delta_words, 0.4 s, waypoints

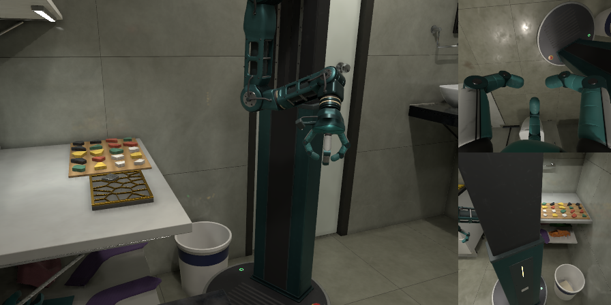R 285 342 1037, 0 100 0, 22 0 98, 40, tips 0 -28 137, 24 14 137, -24 14 136. Base. Camera 470, 0 29 96, 100 -1 0

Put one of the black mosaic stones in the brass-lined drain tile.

R left 1 close 1t500500500i500500500m500500501 B542496380
